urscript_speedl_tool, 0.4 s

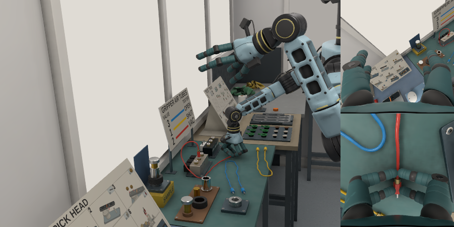R 263 742 1747, 0 100 0, -67 0 74, 0, tips 19 -7 110, 19 8 110, -19 11 108, -19 -11 108. L 119 179 1042, -73 48 50, 68 41 61, 112, tips 19 66 131, 19 -66 131, -19 -66 131, -19 66 131. Base. Camera 737, -2 27 96, 100 7 0

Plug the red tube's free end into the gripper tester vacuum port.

speedl(in_tool([-0.001, -0.001, -0.033, 0.00, 0.00, 0.00]), a=5) # right
rq_move(254) # right
set_thumb([0.000, 0.003, -0.002]) # right
set_index([0.000, -0.002, -0.001]) # right
set_middle([0.000, 0.000, 0.000]) # right
set_ring([0.000, 0.003, 0.000]) # right
speedl(in_tool([0.000, 0.000, 0.000, 0.00, 0.00, 0.00]), a=5) # left
rq_move(0) # left
set_thumb([0.000, 0.000, 0.000]) # left
set_index([0.000, 0.000, 0.000]) # left
set_middle([0.000, 0.000, 0.000]) # left
set_ring([0.000, 0.000, 0.000]) # left
set_base([0.000, 0.000, 0.000])
